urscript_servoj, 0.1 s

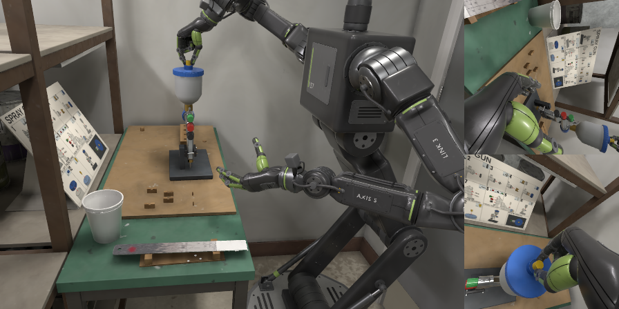R joints 128 52 -104 121 -100 93 -85, 447 -226 367, 4 3 -100, 87 -49 2, 1, tips 12 36 123, 17 59 124, 7 46 63, -10 43 56, -22 41 51. L joints -28 47 -18 135 16 -7 146, 333 106 178, 37 -89 28, -76 -11 64, 96, tips 15 13 123, 21 -106 124, 4 -107 125, -13 -107 122, -28 -104 102. Torso joints 453. Base. Camera 488 898 534, -16 -90 -40, -99 15 4
servoj([2.2304, 0.9029, -1.8165, 2.1062, -1.7497, 1.6290, -1.4900]) # right
rq_move(252) # right
set_thumb([0.012, 0.036, 0.123]) # right
set_index([0.017, 0.059, 0.124]) # right
set_middle([0.007, 0.046, 0.063]) # right
set_ring([-0.010, 0.043, 0.056]) # right
set_little([-0.022, 0.041, 0.051]) # right
servoj([-0.4927, 0.8271, -0.3187, 2.3547, 0.2718, -0.1236, 2.5525]) # left
rq_move(0) # left
set_thumb([0.015, 0.013, 0.123]) # left
set_index([0.021, -0.106, 0.124]) # left
set_middle([0.004, -0.107, 0.125]) # left
set_ring([-0.013, -0.107, 0.122]) # left
set_little([-0.028, -0.104, 0.102]) # left
set_torso([0.453])
set_base([0.000, 0.000, 0.0000])

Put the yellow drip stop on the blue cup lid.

servoj([2.2248, 0.8849, -1.8215, 2.0829, -1.7226, 1.6432, -1.5097]) # right
rq_move(255) # right
set_thumb([0.015, 0.051, 0.118]) # right
set_index([0.019, 0.044, 0.119]) # right
set_little([-0.021, 0.041, 0.051]) # right
servoj([-0.4912, 0.8275, -0.3190, 2.3549, 0.2724, -0.1250, 2.5530]) # left
set_thumb([0.015, 0.013, 0.122]) # left
set_index([0.021, -0.107, 0.123]) # left
set_ring([-0.012, -0.106, 0.122]) # left
set_little([-0.028, -0.105, 0.103]) # left
set_base([0.000, 0.000, 0.0001])
